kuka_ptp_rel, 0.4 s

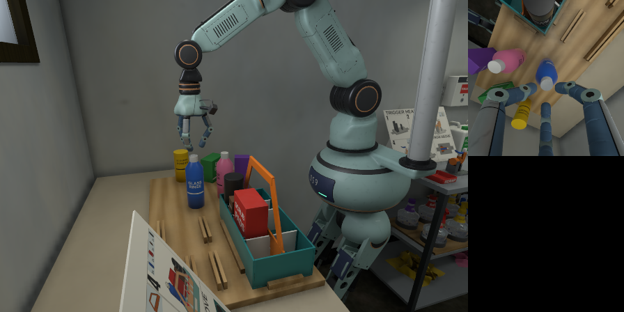R joints 4 27 93 0 55 -7, 520 -33 227, 0 0 -100, 100 6 0, 35, tips 0 -25 146, 22 13 147, -22 12 146. Torso joints 303. Base. Camera 616 726 455, -27 -90 -33, -96 29 0

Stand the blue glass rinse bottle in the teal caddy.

PTP_REL {A1 -0.12, A2 1.96, A3 0.91, A4 -0.01, A5 -2.85, A6 -0.38}
GRIP(34.9)
